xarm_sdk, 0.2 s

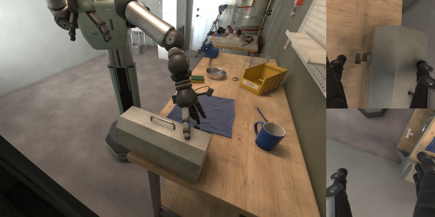R 479 70 384, 0 0 -100, 0 100 0, 126, tips 0 -75 145, 23 74 147, 0 74 147, -23 74 147. L 756 487 131, 48 25 -84, 83 -43 35, 126, tips 0 80 143, 23 -101 131, 0 -74 147, -23 -101 131. Camera 1146 382 527, -78 -1 -62, -1 100 -1
right.set_servo_cartesian([479.1, 70.4, 384.2, -179.9, 0.0, 180.0])
right.set_gripper_position(850)
right.move_thumb(0.0, -75.3, 145.1)
right.move_index(23.0, 73.6, 146.7)
right.move_middle(0.0, 73.6, 146.7)
right.move_ring(-23.0, 73.6, 146.7)
left.set_servo_cartesian([756.5, 486.8, 130.7, 157.6, -24.2, 72.4])
left.set_gripper_position(850)
left.move_thumb(0.0, 80.1, 142.9)
left.move_index(23.0, -100.8, 130.9)
left.move_middle(0.0, -73.6, 146.6)
left.move_ring(-23.0, -100.8, 130.9)

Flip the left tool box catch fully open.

right.set_servo_cartesian([480.4, 71.0, 383.5, -180.0, -0.1, 179.9])
left.set_servo_cartesian([752.6, 488.0, 122.1, 160.0, -24.0, 71.4])
left.set_gripper_position(822)
left.move_thumb(0.0, 66.9, 148.6)
left.move_index(23.0, -102.6, 129.2)
left.move_middle(0.0, -74.2, 146.8)
left.move_ring(-23.0, -102.6, 129.2)
